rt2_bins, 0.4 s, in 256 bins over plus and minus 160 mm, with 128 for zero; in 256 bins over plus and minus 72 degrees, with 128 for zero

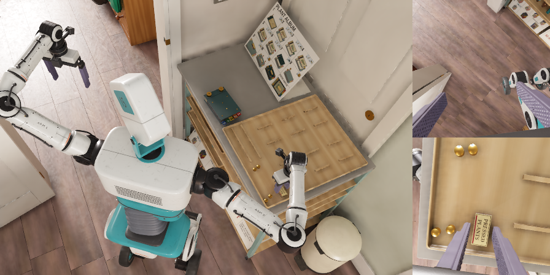R 231 -511 30, 0 0 -100, 64 -77 0, 41. L 324 432 313, 0 0 -100, 0 -100 0, 128. Base. Camera -485 -298 1476, 51 10 -85, 26 -97 4

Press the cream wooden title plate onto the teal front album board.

0 128 128 121 128 128 128 174 128 128 128 128 128 128 0 128 128 128
